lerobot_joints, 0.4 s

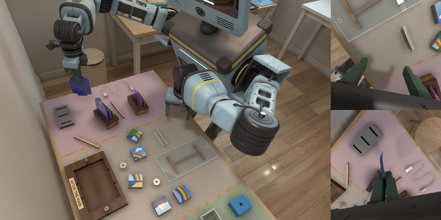R joints 140 41 -106 89 -74 89 -95, 555 -248 179, 1 0 -100, -63 -78 -1, 4. L joints 135 30 -98 137 -79 80 -33, 305 93 112, 1 1 -100, 66 -75 0, 76. Torso joints 401. Base. Camera 779 495 813, -47 -48 -74, -77 63 9
{"right_j1.pos": 139.8, "right_j2.pos": 41.0, "right_j3.pos": -105.6, "right_j4.pos": 89.1, "right_j5.pos": -73.7, "right_j6.pos": 89.5, "right_j7.pos": -95.4, "right_grip.pos": 4, "left_j1.pos": 134.7, "left_j2.pos": 29.8, "left_j3.pos": -97.7, "left_j4.pos": 137.2, "left_j5.pos": -79.1, "left_j6.pos": 80.2, "left_j7.pos": -33.5, "left_grip.pos": 69, "t1.pos": 400.6, "forward.pos": 0.0, "left.pos": 0.0, "turn_left.pos": 0.0}

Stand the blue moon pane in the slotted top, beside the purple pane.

{"right_j1.pos": 144.0, "right_j2.pos": 43.1, "right_j3.pos": -105.5, "right_j4.pos": 106.0, "right_j5.pos": -71.1, "right_j6.pos": 87.8, "right_j7.pos": -56.9, "right_grip.pos": 0, "left_j1.pos": 134.6, "left_j2.pos": 29.8, "left_j3.pos": -97.8, "left_j4.pos": 137.2, "left_j5.pos": -79.2, "left_j6.pos": 80.2, "left_j7.pos": -33.5, "left_grip.pos": 69, "t1.pos": 400.7, "forward.pos": -0.1, "left.pos": 0.0, "turn_left.pos": 0.0}
